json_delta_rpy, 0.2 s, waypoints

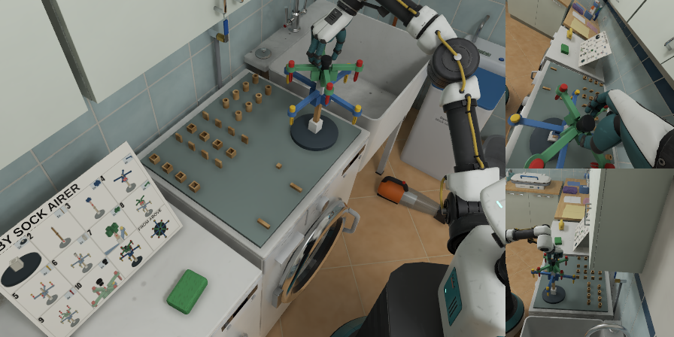R 387 -615 1164, 0 0 -100, 80 60 0, 41, tips 15 19 124, 23 75 126, 7 75 126, -10 41 64, -22 40 57. Base. Camera 463 367 1901, 8 -61 -79, -99 -13 0

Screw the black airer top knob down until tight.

{"arm": {"position": {"x": -0.8, "y": -0.1, "z": 0.0}, "rotation": {"roll": 0.2, "pitch": 0.0, "yaw": 0.6}, "thumb": {"thumb_x": 0.1, "thumb_y": 0.0, "thumb_z": 0.0}, "index": {"index_x": 0.0, "index_y": -0.1, "index_z": 0.0}, "middle": {"middle_x": 0.0, "middle_y": -0.1, "middle_z": 0.0}, "ring": {"ring_x": 0.0, "ring_y": -1.0, "ring_z": 1.0}, "little": {"little_x": -0.4, "little_y": 0.2, "little_z": 1.4}}, "base": {"forward": 0.1, "left": -0.1, "turn_left": 0.0}}
